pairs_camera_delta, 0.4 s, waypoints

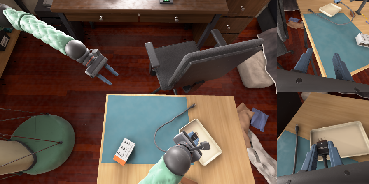R 252 207 638, 59 -12 80, 56 77 -30, 25. L -130 -69 708, 74 59 33, -50 81 -32, 48. Camera 1536, 0 -37 -93

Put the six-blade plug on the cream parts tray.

R: position x=+64 y=+23 z=+43 rotation rx=-0.1 ry=+0.3 rz=+0.2 grip=-25 | L: position x=+0 y=+0 z=+0
